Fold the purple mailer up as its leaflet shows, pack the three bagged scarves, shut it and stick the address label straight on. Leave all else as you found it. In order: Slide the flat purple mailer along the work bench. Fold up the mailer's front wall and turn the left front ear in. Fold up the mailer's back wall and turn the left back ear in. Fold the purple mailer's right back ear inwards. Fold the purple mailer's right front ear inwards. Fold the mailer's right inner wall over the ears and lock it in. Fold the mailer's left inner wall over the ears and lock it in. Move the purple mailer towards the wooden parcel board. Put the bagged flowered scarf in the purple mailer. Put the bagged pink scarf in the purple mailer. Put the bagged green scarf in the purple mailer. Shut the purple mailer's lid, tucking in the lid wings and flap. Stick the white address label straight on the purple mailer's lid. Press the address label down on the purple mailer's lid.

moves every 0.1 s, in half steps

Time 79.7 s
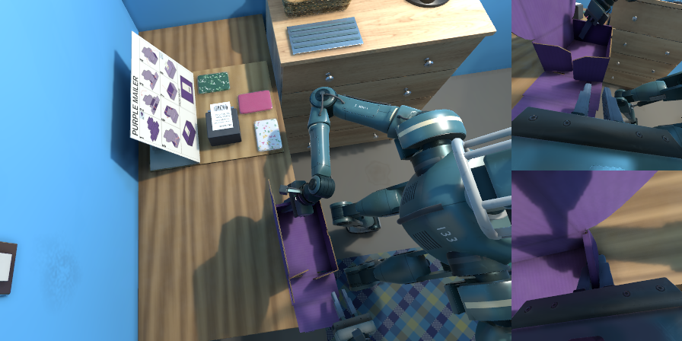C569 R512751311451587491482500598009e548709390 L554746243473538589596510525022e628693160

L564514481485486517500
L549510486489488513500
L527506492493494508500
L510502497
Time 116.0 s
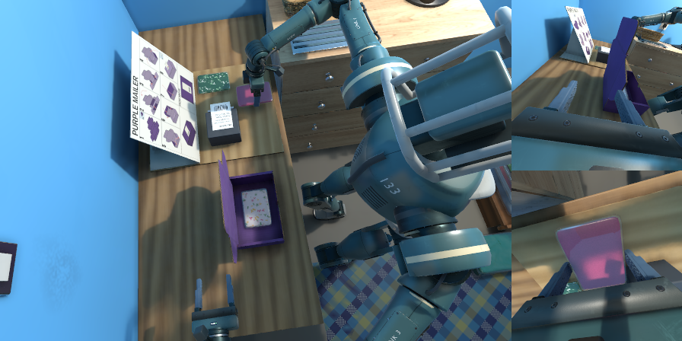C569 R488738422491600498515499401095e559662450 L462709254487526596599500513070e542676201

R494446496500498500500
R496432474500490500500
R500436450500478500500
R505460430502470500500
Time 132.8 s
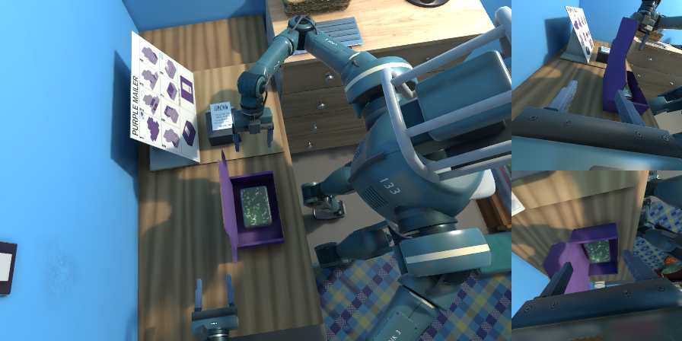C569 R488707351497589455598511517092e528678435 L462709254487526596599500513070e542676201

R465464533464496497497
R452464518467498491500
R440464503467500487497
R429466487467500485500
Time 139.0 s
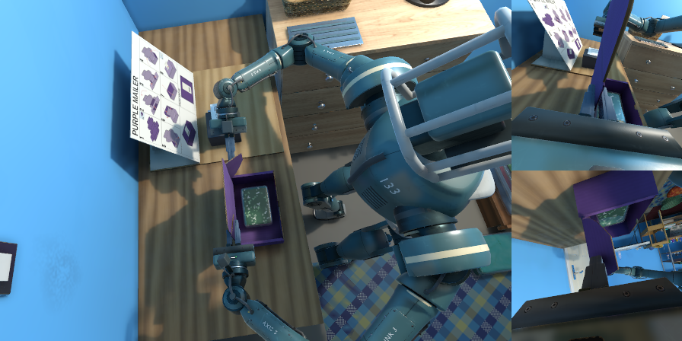C569 R472712341503550413600501504000e531691433 L473713293491526596600501509009e540678202

R531502456500526498500
R523500460500522500500
R514500473500512500500
hold
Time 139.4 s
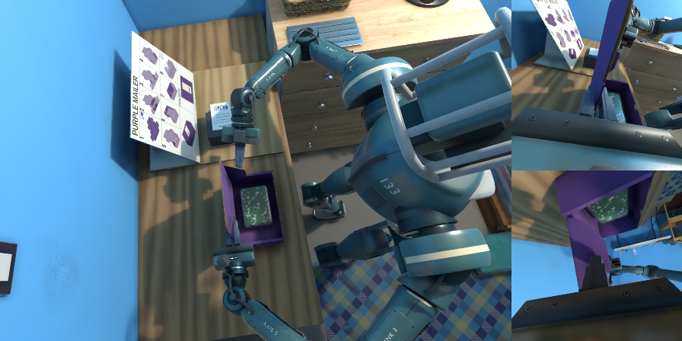C569 R477712333490550414599501489000e534690435 L473713293489526596599500512009e541678202

hold
hold
R500500496 L506500502500500506500
R504504494500498500500 L510502503499500512500
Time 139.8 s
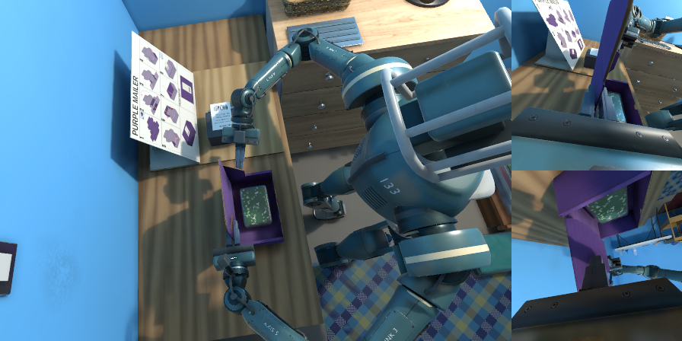C569 R477712333490550414599500489000e534690435 L473713293488526596599502512009e541678202

R512508497 L516502505499500518500
R520512502 L522504506496500526500
R524516504 L528506506496502532500
R526520504 L530508506495502534500
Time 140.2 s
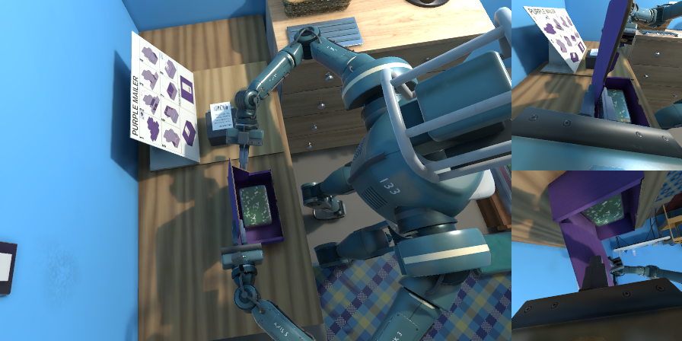C569 R481714333491550414599500490000e536690437 L477714294483526595597520512009e546680199

R526522504 L530512506495502536500
R526524504 L530514506495502536500
R522526502 L530516504495502536500
R520526502 L528518504495502536500
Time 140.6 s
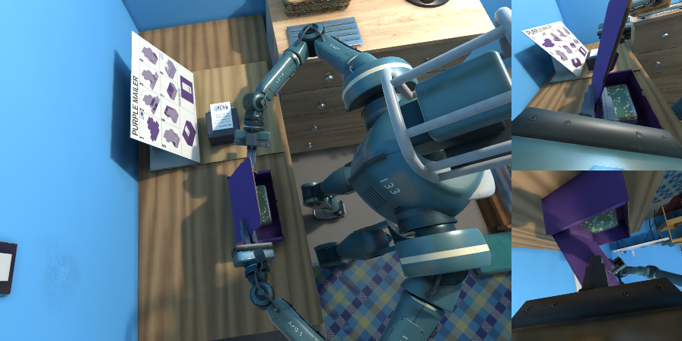C569 R486719334491550414599500489000e540690439 L483716295476524594588545511009e552684196

R518528503 L528520504495502536500
R516528503 L526522504495502534500e526526496
R514526501 L522522504496502530500e524524498
R512522501 L518520503498502524500e520524500
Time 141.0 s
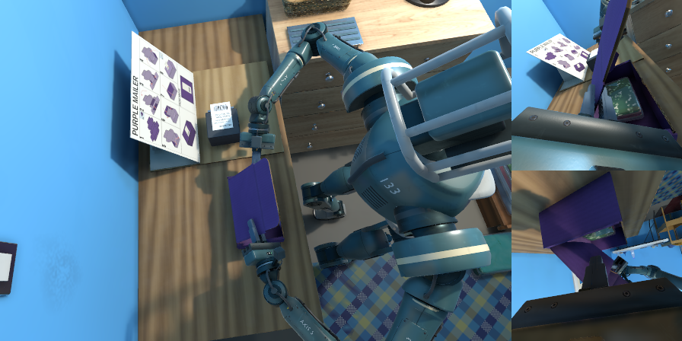C569 R490725335491550414599500489000e543690440 L488720295470521593574567509009e558689194

R506518500 L512516503499502518500e516520501
R504512504 L508512503499500510500
R498504524 L504508500500500504500
R491492545502500498500
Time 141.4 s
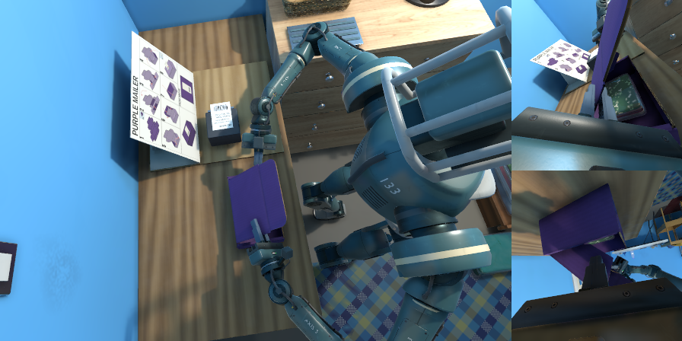C569 R491728337491550414599500490000e544689441 L490721296468518593567574508009e561692195

R487460541514504497500
R486426521526508496500
R488408503533508494500
R491408491535510495500
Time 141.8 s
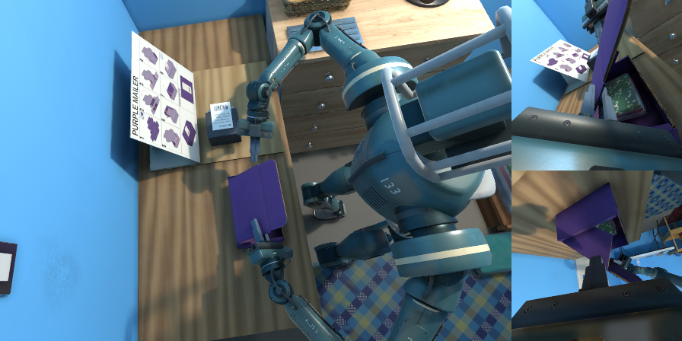C569 R488714342489563423599500486000e542681442 L490721296468519593567574508009e561692195

R498416472533512494500
R506428450531514494500
R518452427523514494500
R527476412516514495500
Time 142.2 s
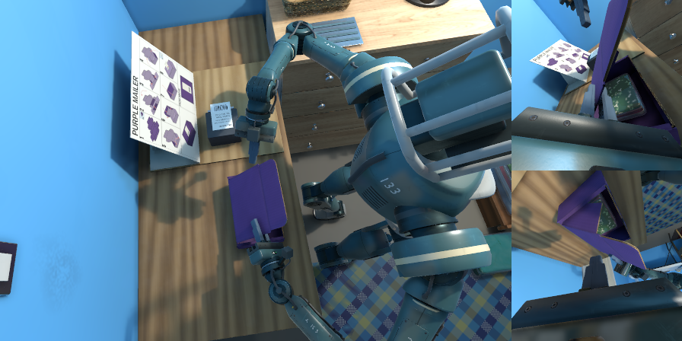C569 R490699333485579440597500477000e524681431 L490721296468519593567574508009e561692195

R531488406514512495500
R531490404512512495500e416490397
R531490404512512495500
R533490406512510495500
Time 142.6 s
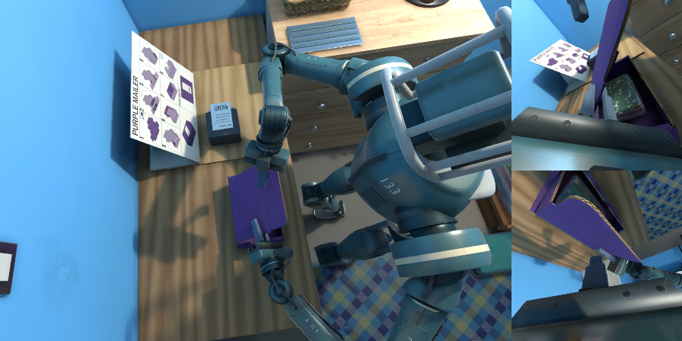C569 R496697312483585450595500468000e506680409 L490721296468519593567574508009e561692195

R535498410510508497500
R536508417506508498500
R540520427504504498500
R542532443
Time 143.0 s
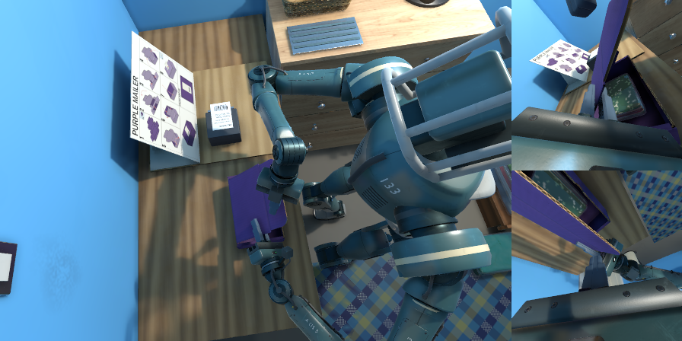C569 R504699294482588456593500463000e498678387 L490721296468519593567574508009e561692195

R540544469
R533554492498500500500
R520562502
R504566500
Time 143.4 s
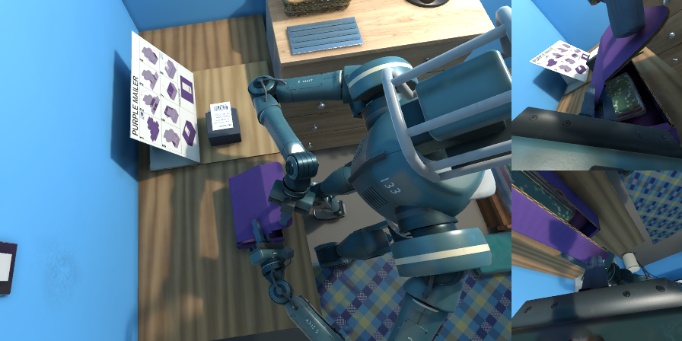C569 R511707291482588456593501463000e499684383 L491722296469519593566575507009e561693195

R486568499
R472564498
R462552495
R462542495 L500500502502500498500
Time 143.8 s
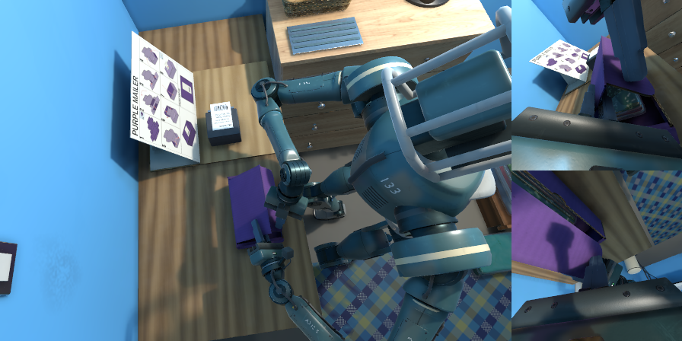C569 R507719290482588455593500463000e501689386 L490722295468519593566575507009e561693195

R476542498 L506506502502500506500
R494540504 L514514503499500518500
R504536504 L518520503498500524500
R506534504 L518522503498502524500e531542510
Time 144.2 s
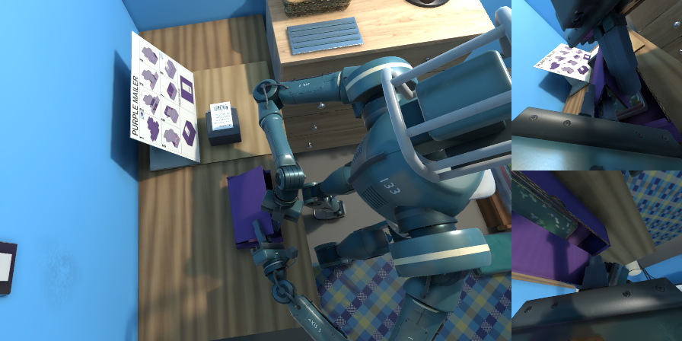C569 R506727290483588456593500464000e503693387 L491724296466516593556583506009e564697195

R504530504 L516522503496502524500e533546515
R504526504 L516520503498502522500e531544516
R504518504 L514520503498502520500e527536514
R506512504 L514520503499502518500e525532514
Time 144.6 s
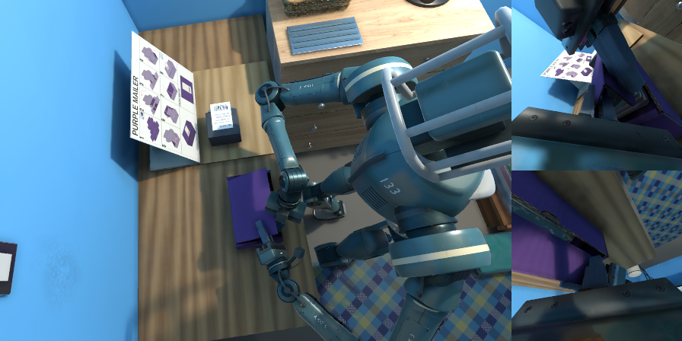C569 R508732290483588456593499463000e504696387 L493728296463512592540591504009e570705198

R508506505 L514520503497502518500e525532516
R510500503 L512522503497502518500e525532518
L510518503
hold
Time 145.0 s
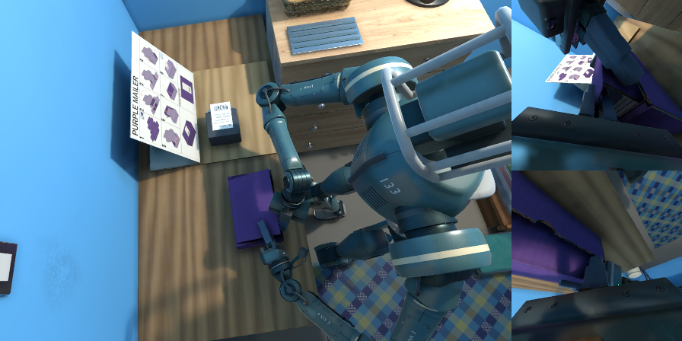C569 R511734290483588456593500463000e504697387 L494730296462509592530595503009e574711201

hold
hold
R510484505
R523470514
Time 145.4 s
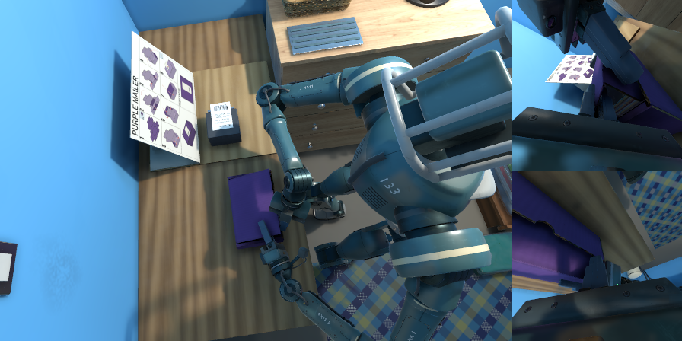C569 R512733291483588456593499463000e504697387 L494730296462509592530596503009e574711201

R517454535
R502446554500498500500
R479448563500492500500 L502506500500500498500
R460458557500484500500
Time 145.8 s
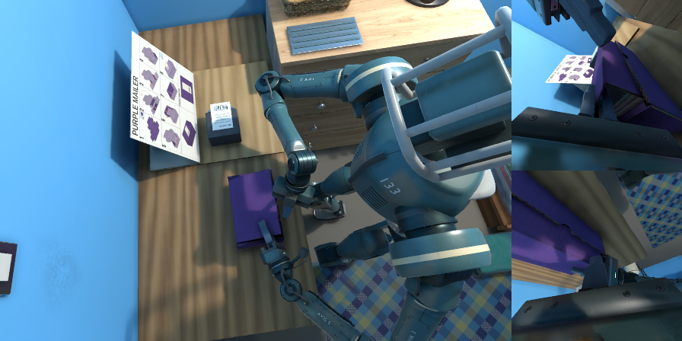C569 R512722301483588455594500465000e504691396 L495731296462509592529596502009e574711201

R445476544500474500500
R435492531500468500500 L502506500
R432500525500468500500
R438504525500470500500
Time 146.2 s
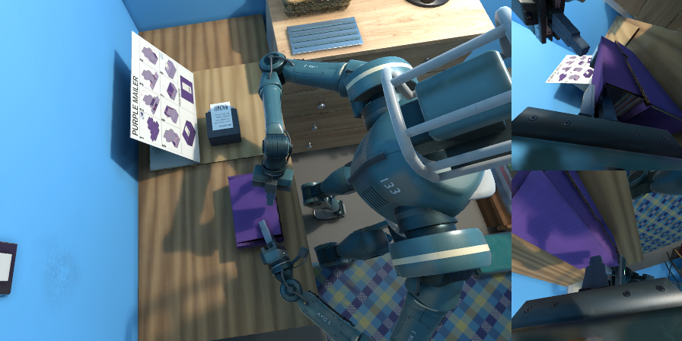C569 R500719308493588453599500485000e507686408 L495731296462509592529596502009e574711201

R460512527500478500500
R482522529502486500500 L502504500500500498517
R496528526 L500498500
R504528522 L496490500
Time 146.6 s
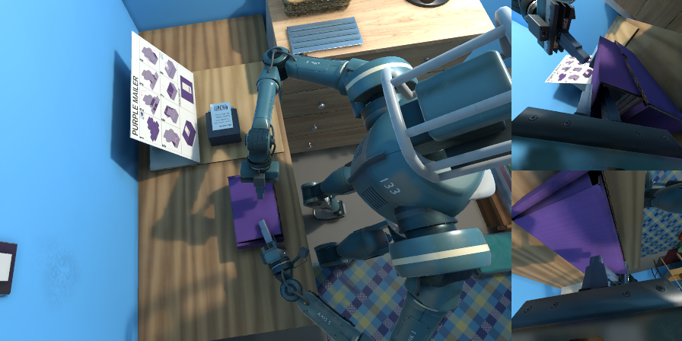C569 R494723314499588453600500497000e510686413 L495731296462509592530595503021e574711201

R507518515 L496490500
L500496496e506504502
R500504502 L510496477e526506498
L518494453e545504493
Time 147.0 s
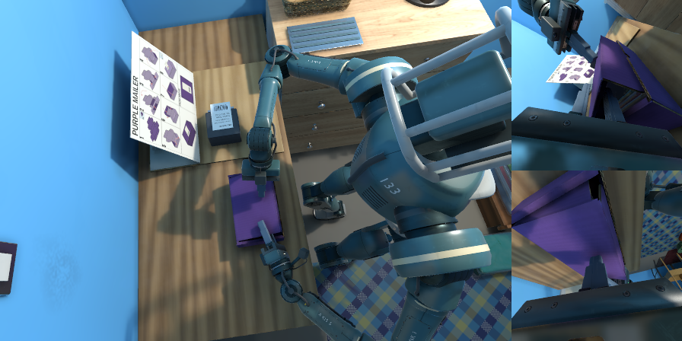C569 R495725316499588453600500497000e511687415 L495729294462509592530595503026e576711201

L525492438e557498488
R500506500 L525492434500500498540e557494488
R504518500 L517494435497500492540e543486487
R506530502 L502492442495498484540e519474481
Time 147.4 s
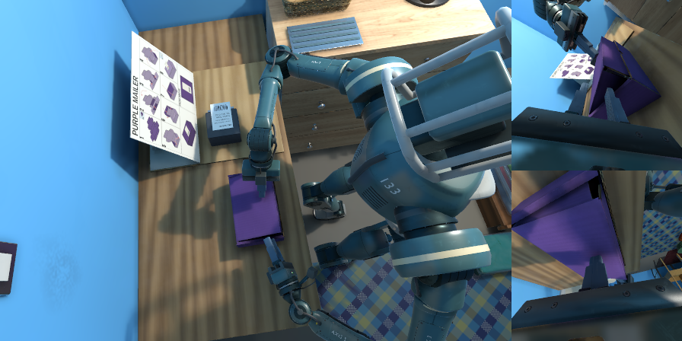C569 R495725316499588453600500497000e512687415 L500728282462510592531595502033e587709198

R508536503 L485492461492496475540
R508536503 L472492476490494469534
R506528500 L465492483488494467500
R504520500 L465494485488494467500
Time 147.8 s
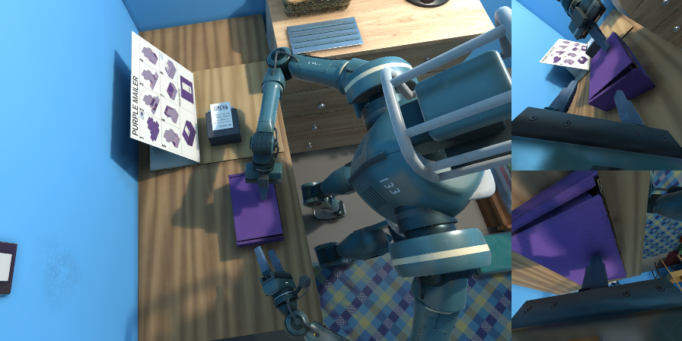C569 R496733316498588453600500497000e513690415 L495726274463526589552586497073e583701193

R502518500 L465494487489494465500
R502516500 L465492485489494465500
R502510500 L465492485488494467500
R502502500 L467492487488492467500
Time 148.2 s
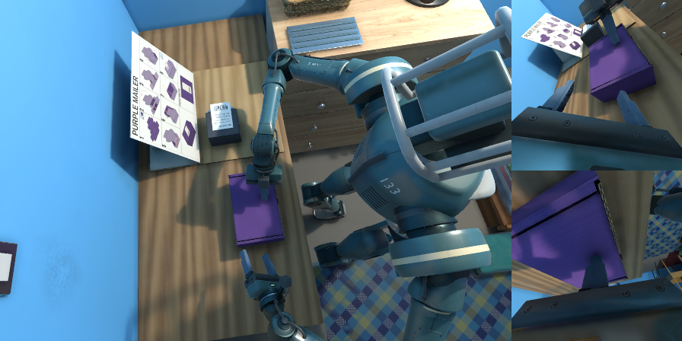C569 R497736316498588453600500497000e514691415 L488724271468542585571570492080e573695192

R500482506 L471492488488492469500
R497462512 L475492490490494473500
R497448516e497468516 L485496493495498484500
R499446516
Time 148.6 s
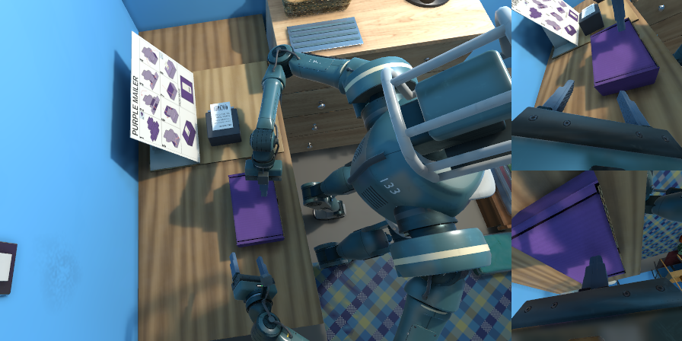C569 R496729319498588453600500497000e514687417 L482723269474553581583554491080e565692193

R497448516 L500500500500500500500
R497454514
R499470508
R500490502
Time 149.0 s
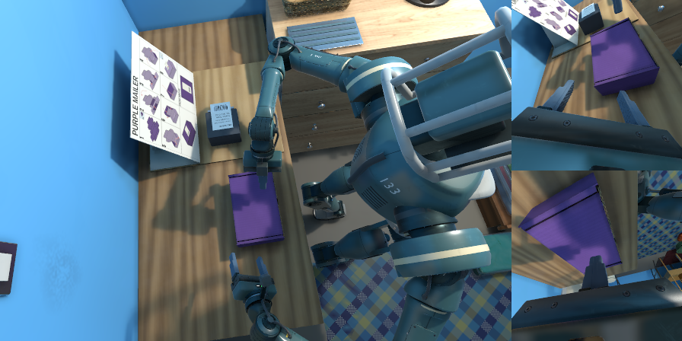C569 R496720321498588453600500497000e514683420 L482723269474553581584554491080e565692193

hold
hold
B499500500
B496496500
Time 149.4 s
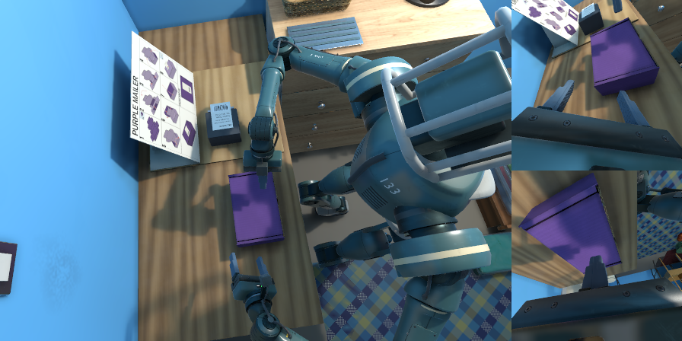C569 R496720321499588453600500497000e514683419 L482723269474553581583554491080e565692193

B491490499
B485482499
B480475499
B476470499
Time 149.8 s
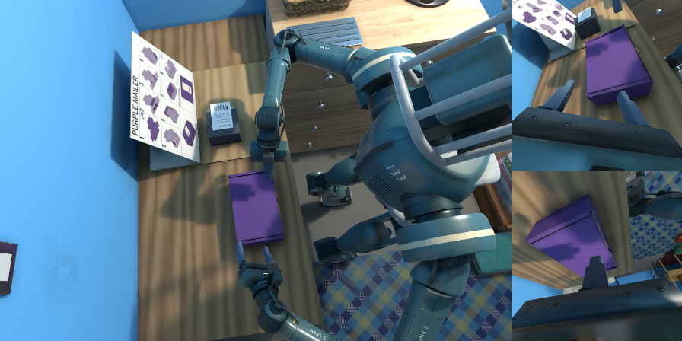C569 R502720331498588453600500497000e518683427 L488723278474553581583554491080e569692201

B474468499
B473467498
B475468498
B477472499
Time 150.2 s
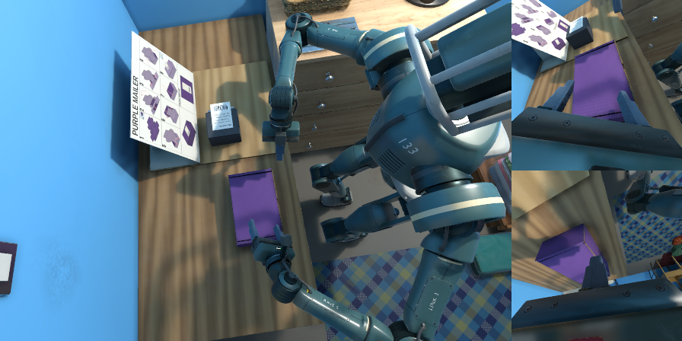C569 R511720347498588453600500496000e528683443 L497723295475553581583554490080e578692216

B481477499
B486483499
B493491500
hold
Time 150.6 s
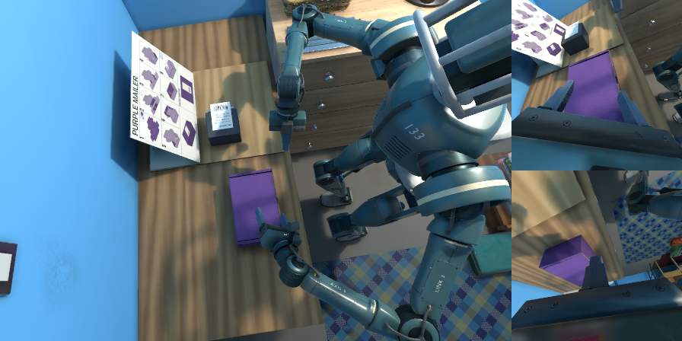C569 R515720354498588453600500496000e534683452 L501723302475553581583554490080e583692225

hold
hold
hold
hold
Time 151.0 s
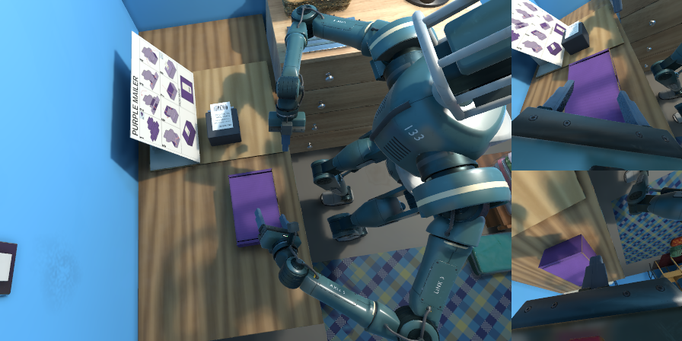C569 R515720353498588453600500496000e533683451 L501723301475553581583554490080e583692224

hold
R493500508508490503540 L492502495501492490500
R485502517514482507540 L485506491503482480500
R481502521517476509540 L479508487504478474500
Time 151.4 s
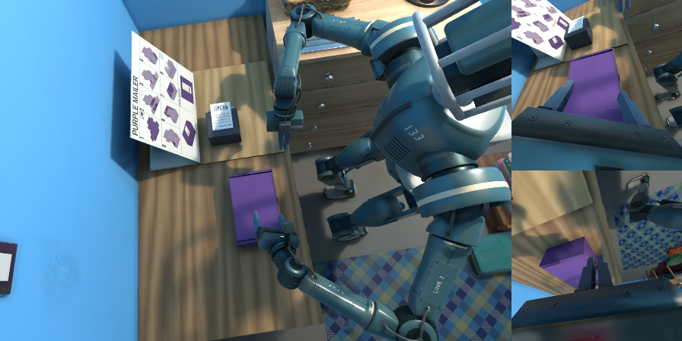C569 R513720356499591459600503505011e532682451 L499724300473555579589546498080e582692225

R478502523521472509540 L479510487504478474500
R478502525521472509538 L481508489502476474500
R476502526521472509500 L481508487502476474500
R476502526521472509500 L481506487504478474500
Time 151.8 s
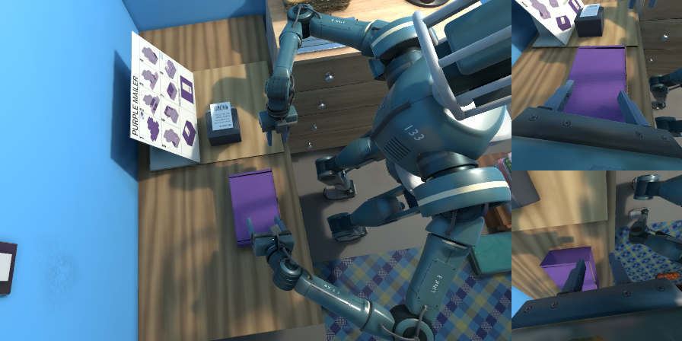C569 R508720361499596474596508527047e529679448 L494725297471559576595528514080e580691225

R476500524523472512500 L479506487504478474500
R476500526521472511500 L481508489504476474500
R474500526521472511500 L481508489504476474500
R474502526521470509500 L481508487504478474500
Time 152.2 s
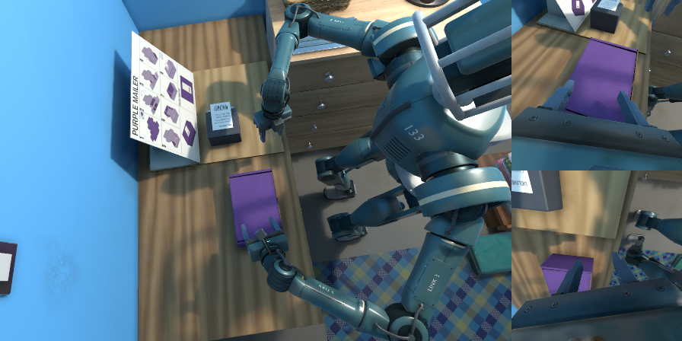C569 R503720366496599487589510545054e527675445 L491727295470562573595511529080e577690226

R472500526521470509500 L483506489502480476500
R472500528519470511500 L490504493501488486500
R470500530517470511500
R468500532517470511500
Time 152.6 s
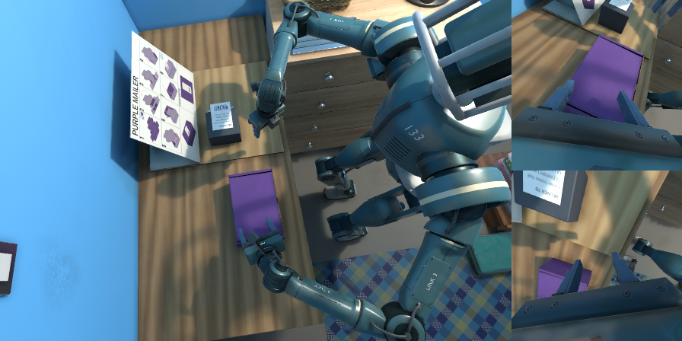C569 R497721372490599500575508565054e526673444 L488728293471564571592500538080e575689227

R466498532515470513500
R464500536511468513500
R461500539509466513500
R457500543503466512500
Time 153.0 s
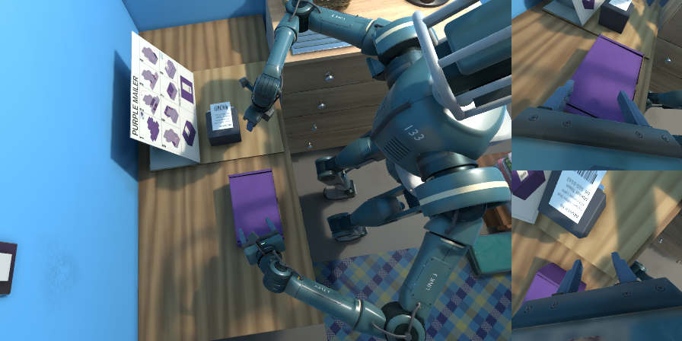C569 R488720381478597505554508584054e527671447 L488728293471564571592500538080e575689227

R455500543497466510500
R453500547491466507500
R453500547487466507500
R453500549483466507500
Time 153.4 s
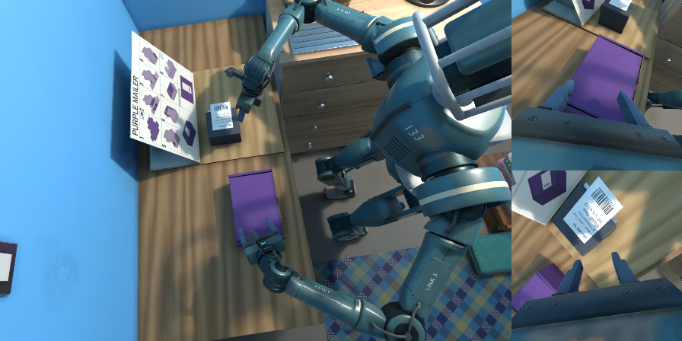C569 R478720391473596492531517594054e534671456 L488728293470564571592500538080e575689227

R453500549483466507500
R455500549484468505500
R455500547484468505500
R453498549482468505500
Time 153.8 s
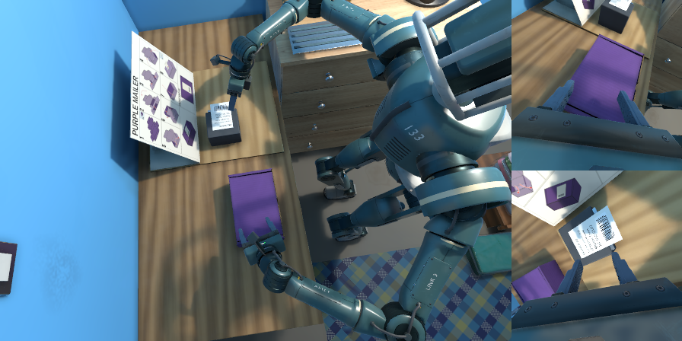C569 R468720401473593473507530595054e541672463 L488728293470564571592500538080e575689227

R450498551478470503500
R451500549476472500500
R453506543478474501500
R466526524486482501500
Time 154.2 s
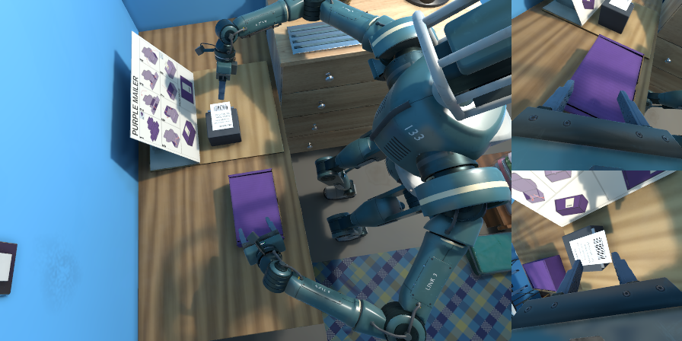C569 R458721411480586453489545588054e540674462 L488728293470564571592500538080e575689227

R482544505494492502500
R494536496498496500500
hold
hold
hold
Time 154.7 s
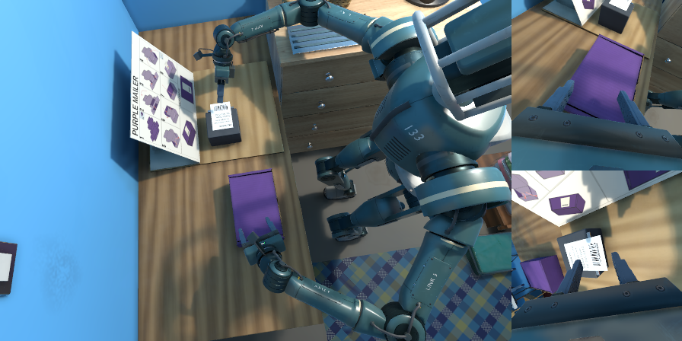C569 R456727410482585451487547587054e538677459 L488728293470564571592500538080e575689227

R501512490
R499524482
R499530478
R499528480500502502500
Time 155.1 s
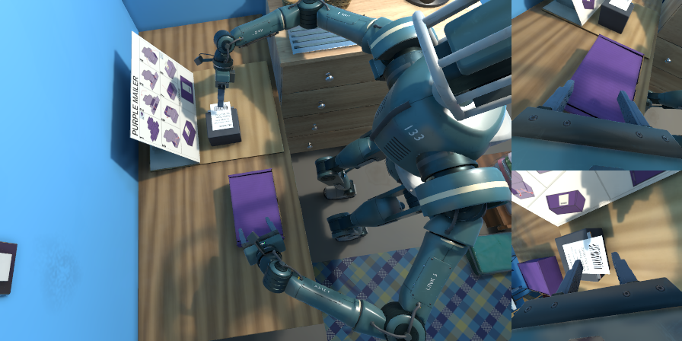C569 R456731407482585451487547587054e538679458 L488728293470564571592500538080e575689227

R501528478
R501524480
R501508490
R498488502502500500487
